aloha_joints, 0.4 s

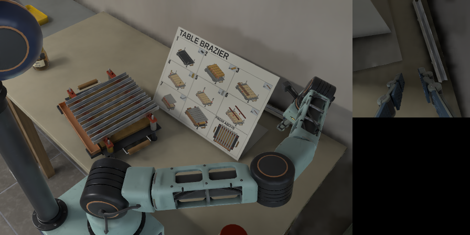R joints 54 81 84 69 -66 66 -81, 696 -125 89, 29 31 -91, 95 -1 30, 33. Torso joints 415. Base. Camera -168 -384 963, 51 46 -72, 68 -74 1
[0.940, 1.420, 1.464, 1.210, -1.148, 1.160, -1.408, 0.24, 0.415, 0.000, 0.000, 0.000]

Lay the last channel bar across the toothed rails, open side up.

[0.653, 1.503, 1.452, 0.767, -1.137, 1.191, -1.624, 0.24, 0.415, 0.000, 0.000, 0.000]
